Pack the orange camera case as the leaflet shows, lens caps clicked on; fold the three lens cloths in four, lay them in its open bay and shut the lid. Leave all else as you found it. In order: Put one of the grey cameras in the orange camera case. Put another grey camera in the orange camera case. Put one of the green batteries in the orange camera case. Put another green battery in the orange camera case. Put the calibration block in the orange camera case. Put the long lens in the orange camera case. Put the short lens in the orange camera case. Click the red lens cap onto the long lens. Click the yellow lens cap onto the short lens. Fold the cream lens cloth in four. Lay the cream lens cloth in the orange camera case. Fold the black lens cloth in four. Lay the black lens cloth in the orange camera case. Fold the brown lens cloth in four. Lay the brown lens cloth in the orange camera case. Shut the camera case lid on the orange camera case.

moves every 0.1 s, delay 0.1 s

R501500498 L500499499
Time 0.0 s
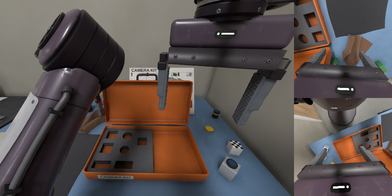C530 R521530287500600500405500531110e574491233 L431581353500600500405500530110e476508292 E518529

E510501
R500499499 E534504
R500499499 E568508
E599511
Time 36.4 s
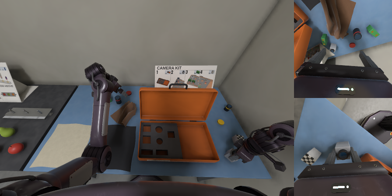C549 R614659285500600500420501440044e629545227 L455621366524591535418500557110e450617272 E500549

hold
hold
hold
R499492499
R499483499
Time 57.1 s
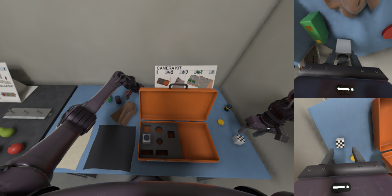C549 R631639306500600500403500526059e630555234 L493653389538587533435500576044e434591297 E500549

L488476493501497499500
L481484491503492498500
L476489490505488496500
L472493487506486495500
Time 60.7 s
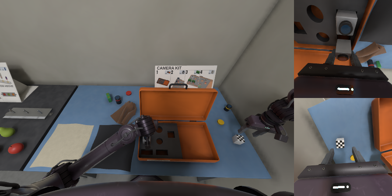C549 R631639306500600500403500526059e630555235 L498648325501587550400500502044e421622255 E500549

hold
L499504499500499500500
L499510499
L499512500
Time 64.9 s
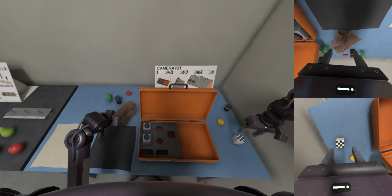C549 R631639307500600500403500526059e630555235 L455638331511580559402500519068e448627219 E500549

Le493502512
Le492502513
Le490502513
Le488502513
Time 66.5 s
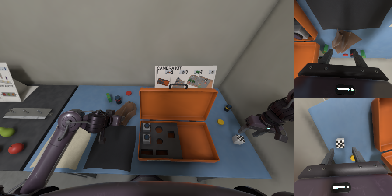C549 R631639306500600500403500526059e630555235 L455638331511580559402500519068e404618239 E500549

L479499511502505499510e473479495
L480499510502505499500e484488493
L486499506501503499500e492494496
L492499503
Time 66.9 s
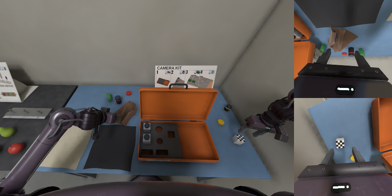C549 R631639306500600500403500526059e630555235 L448638335515579559403500525078e392609238 E500549

L498499500500501500500
hold
hold
B501500500
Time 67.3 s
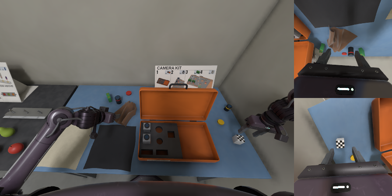C549 R631639306500600500403500526059e630555235 L447638335516579559403500526078e391608238 E500549

B508500500
B519500500
B529500500
B533500500
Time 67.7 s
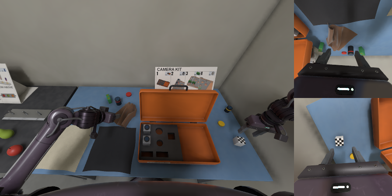C549 R631639308500600500403500526059e630555236 L447637336516579560403500526078e391608239 E500549

B528500500
B515500500
hold
hold
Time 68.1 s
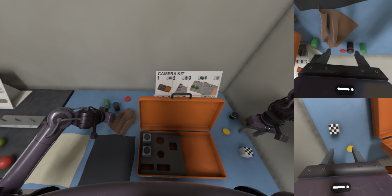C549 R631640305500600499403500526059e630555231 L447638333516580558403501526078e391608234 E500549

L498497495
hold
hold
hold
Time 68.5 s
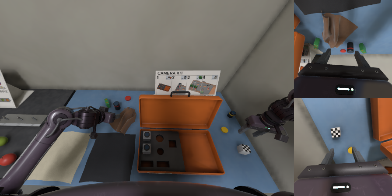C549 R631639307500600500403500526059e630555236 L447638336516579559403500526078e391608239 E500549

hold
hold
hold
hold
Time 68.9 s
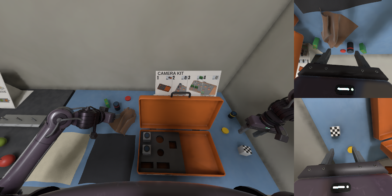C549 R631639306500600500403500526059e630555235 L447638335516579559403500526078e391608238 E500549

L499500502499502500500
L500500504499505501500
L501499504499508501500
L502499504498511502500
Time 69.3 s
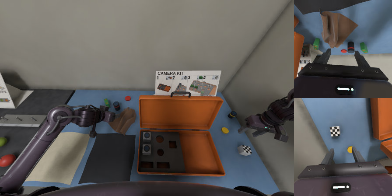C549 R631639306500600500403500526059e630555235 L448638336518580557405500531078e391608240 E500549

L502499506497513502500e495491521
L502499508497514502500e491485524
L502498508497515503500e491483524
L502498508497516503500e493483524
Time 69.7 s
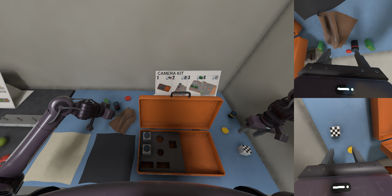C549 R631639306500600500403500526059e630555235 L449637340526583549413498549078e389604248 E500549

L502498508497516502500e495484524
L502499507497516502500e498486524
L501498507497515503500e500486524
L501498508497515503500e502485525
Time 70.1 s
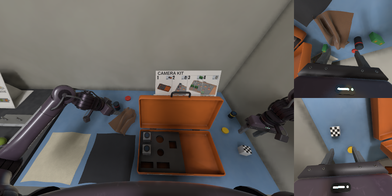C549 R631639306500600500403500526059e630555235 L450637344534587536430498571078e386595260 E500549

L502499508497515502500e504486525
L502499507497516502500e505486524
L502498507497516503500e507485525
L502498507497515503500e509486525
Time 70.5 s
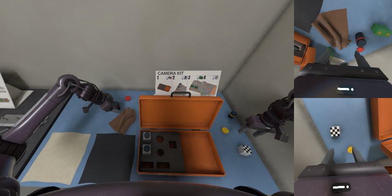C549 R631639306500600500403500526059e630555235 L451637348538590523450499586078e388588271 E500549

L504499507498515502500e509486523
L506500506499516500500e508486520
L507501506500516500500e509487519
L508501506500516500500e511488519
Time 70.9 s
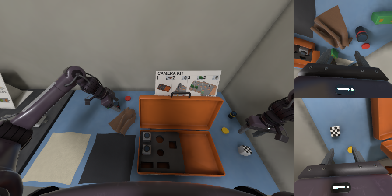C549 R631639306500600500403500526059e630555234 L454637351541591513469500595078e390583278 E500549

L508501506500515500500e512487519
L508501506500515500500e514486519
L508502506501516500500e516485521
L508502506501516500500e517485520
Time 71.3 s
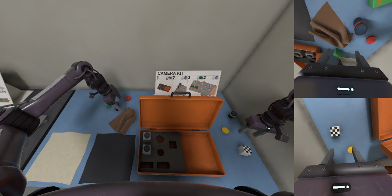C549 R631639306500600500403500526059e630555234 L458638354542591503493500600078e395578286 E500549

L507501505500516500500e520485520
L507501505500516500500e523484521
L508502506500516500500e526482520
L508502506500516500500e530483520
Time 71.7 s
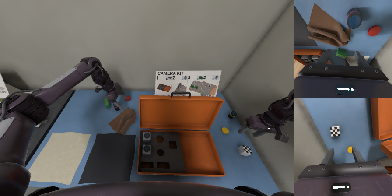C549 R631639306500600500403500526059e630555234 L461639357542590492518500598078e403571294 E500549

L507501505500516500500e533483519
L508502504500515500500e536483518
L512503502500515500500e541486516
L517505499500514499500e542492513
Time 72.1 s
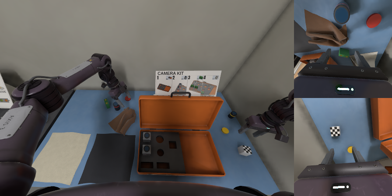C549 R631639306500600500403500526059e630555234 L466640360538590480545501589078e420562304 E500549

L525508494499512498500e541496510
L531510490498510497500e537498507
L531510488498507496500e529501504
L526509488498505497500e524502501
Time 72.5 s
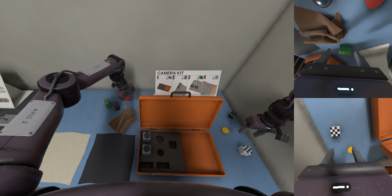C549 R631639306500600500403500526059e630555234 L477643358538588473557501582078e431560307 E500549

L519507490499504498500e518501501
L512504493500503498500e512502501
L505501495e508502500
Le506502500
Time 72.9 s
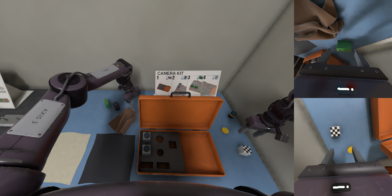C549 R631639306500600500403500526059e630555234 L485647355539587469562500579078e438561307 E500549

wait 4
L499499497
hold
hold
L504504494e502501500
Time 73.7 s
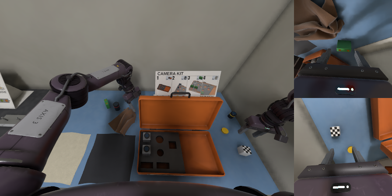C549 R631640306500600500403500526059e630555234 L485648355539587469562500579078e438562307 E500549

L509509492500500500497e501501500
L512512490
L514514490
L513516490
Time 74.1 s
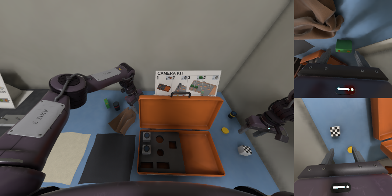C549 R631639306500600500403500526059e630555234 L490651353539587469562500579078e437562307 E500549

L510516491
L506513494
L502510496
L500505497
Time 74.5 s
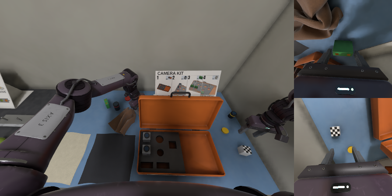C549 R631639306500600500403500526059e630555234 L494659350539587469562500579075e439567307 E500549

L499501497
hold
hold
L499499498500500500460
L499499498500500500460
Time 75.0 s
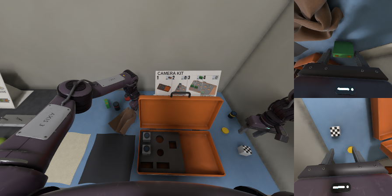C549 R631639306500600500403500526059e630555234 L494659350539587469562500579075e440567306 E500549

L499499498500500500460
L499499498500500500460
L499499498500500500490
L499499498500500500490
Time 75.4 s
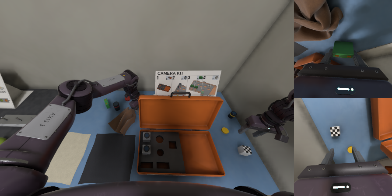C549 R631639306500600500403500526059e630555234 L495659350539587469562500579062e440567307 E500549

L499499498500500500490
hold
hold
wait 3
L496492499
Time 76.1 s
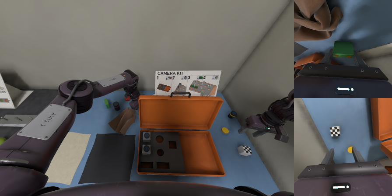C549 R631639306500600500403500526059e630555234 L495659350539587469562500579062e440567306 E500549

L492484501
L489477503
L487472504
L485471504
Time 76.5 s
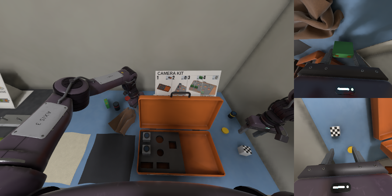C549 R631639306500600500403500526059e630555234 L492654351539587469562500579062e437564307 E500549

L482474502
L474480499501501501500e483481499
L467485495503501503500
L459490491503501504500
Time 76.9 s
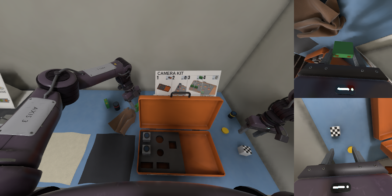C549 R631639306500600500403500526059e630555234 L482642353537588470562500578062e426554306 E500549

L454493487504501505500
L459495482504502505500
L467495476503503504500
L478496469502506503500
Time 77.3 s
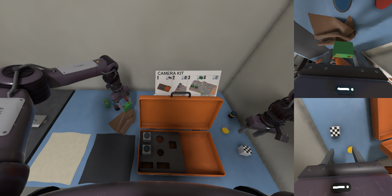C549 R631639306500600500403500526059e630555234 L466640348531591475564500577062e413550301 E500549

L487497462501508502500
L495497456501509501500e477495485
L500498452500509500500e481495486
L503498450500510500500
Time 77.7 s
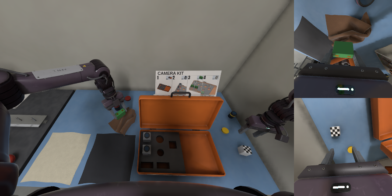C549 R631639306500600500403500526059e630555234 L460638332525593474572500570062e399548294 E500549

L504498451500510500500
L508499454500509501500
L512499457500509501500
L517499460500510500500
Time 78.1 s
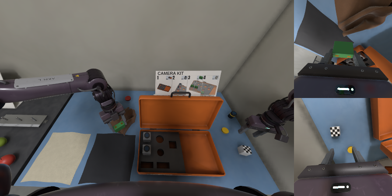C549 R631639306500600500403500526059e630555235 L463638309520594471582500557062e392548288 E500549

L521499463499510499500
L525498466498511499500e516498514
L529498469497512499500
L534499472496512499500
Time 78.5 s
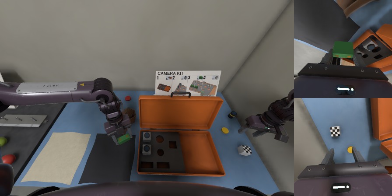C549 R631639306500600500403500526059e630555235 L472638295516593467589500545062e396549292 E500549

L538499475496512499500
L541499477496512499500
L543499479496512498500
L543499479496512498500
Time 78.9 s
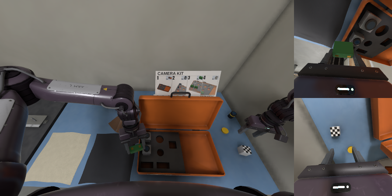C549 R631640306500600500403500526059e630555235 L489638284510591459596502527062e412551302 E500549

L543499480496512499500
L542499479496512499500
L539500481497511498500e551500505
Re500501503 L530504485498509499500e541501501
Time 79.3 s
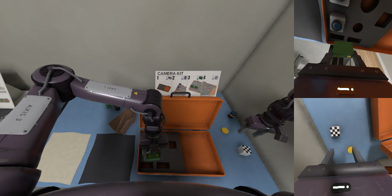C549 R631640306500600500403500526059e630555235 L508638275503588452600501508062e435554308 E500549

L520510490499506499500e530505498
L509516494499503499500
L503519498
L499519499
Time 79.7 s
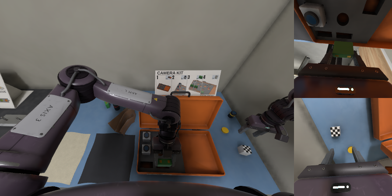C549 R630639306500600500403500526059e629555235 L518642271499586450600500498062e448555308 E500549

L499514499
L499507499
hold
hold
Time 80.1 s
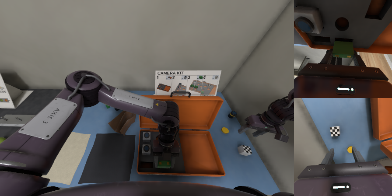C549 R631639306500600500403500526059e630555234 L519648271499586450600500498062e450559307 E500549

hold
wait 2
L499499500
hold
L499499500
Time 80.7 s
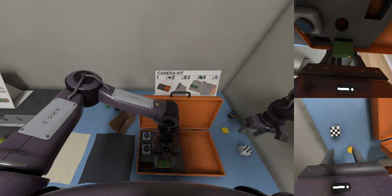C549 R631639306500600500403500526059e630555235 L519648271499586450600500498062e450559307 E500549

hold
hold
hold
L499504498
L499509497
